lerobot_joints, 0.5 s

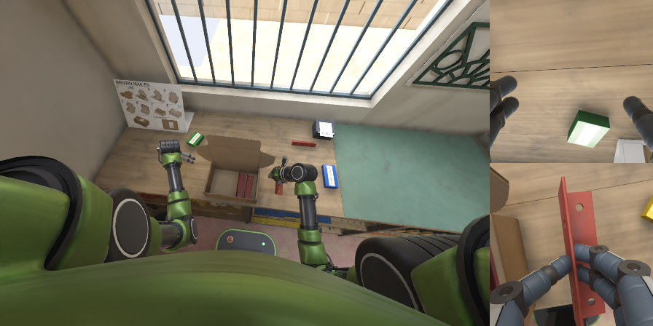R joints -9 -13 120 34 -85 102, 431 -117 131, 25 -5 -97, -8 -100 3, 0, tips 0 -7 144, 12 7 146, -12 6 147. L joints 23 0 102 -22 -70 -118, 508 410 98, 26 -14 -95, 22 97 -8, 106, tips 0 62 146, 12 -61 147, -12 -61 147. Torso joints 713. Base. Camera 96 9 900, 46 6 -88, 12 -99 0
{"right_j1.pos": -8.8, "right_j2.pos": -12.7, "right_j3.pos": 120.5, "right_j4.pos": 33.9, "right_j5.pos": -85.2, "right_j6.pos": 102.0, "right_grip.pos": 0, "right_thumb_x.pos": 0.0, "right_thumb_y.pos": -6.7, "right_thumb_z.pos": 144.2, "right_index_x.pos": 11.5, "right_index_y.pos": 7.4, "right_index_z.pos": 146.3, "right_middle_x.pos": -11.5, "right_middle_y.pos": 6.5, "right_middle_z.pos": 146.8, "left_j1.pos": 23.1, "left_j2.pos": 0.4, "left_j3.pos": 102.1, "left_j4.pos": -21.5, "left_j5.pos": -70.2, "left_j6.pos": -117.5, "left_grip.pos": 84, "left_thumb_x.pos": 0.0, "left_thumb_y.pos": 61.8, "left_thumb_z.pos": 145.7, "left_index_x.pos": 11.5, "left_index_y.pos": -61.0, "left_index_z.pos": 146.6, "left_middle_x.pos": -11.5, "left_middle_y.pos": -60.8, "left_middle_z.pos": 146.8, "t1.pos": 713.2, "forward.pos": 0.0, "left.pos": 0.0, "turn_left.pos": 0.0}

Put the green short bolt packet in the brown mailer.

{"right_j1.pos": -33.6, "right_j2.pos": -11.0, "right_j3.pos": 122.7, "right_j4.pos": 23.3, "right_j5.pos": -76.8, "right_j6.pos": 122.7, "right_grip.pos": 0, "right_thumb_x.pos": 0.0, "right_thumb_y.pos": 13.4, "right_thumb_z.pos": 133.1, "right_index_x.pos": 11.5, "right_index_y.pos": -13.5, "right_index_z.pos": 135.3, "right_middle_x.pos": -11.5, "right_middle_y.pos": -15.9, "right_middle_z.pos": 134.5, "left_j1.pos": 25.6, "left_j2.pos": 12.5, "left_j3.pos": 78.6, "left_j4.pos": -12.0, "left_j5.pos": -44.8, "left_j6.pos": -122.3, "left_grip.pos": 84, "left_thumb_x.pos": 0.0, "left_thumb_y.pos": 62.0, "left_thumb_z.pos": 145.6, "left_index_x.pos": 11.5, "left_index_y.pos": -61.3, "left_index_z.pos": 146.5, "left_middle_x.pos": -11.5, "left_middle_y.pos": -60.5, "left_middle_z.pos": 146.7, "t1.pos": 713.3, "forward.pos": 0.0, "left.pos": 0.2, "turn_left.pos": 0.0}
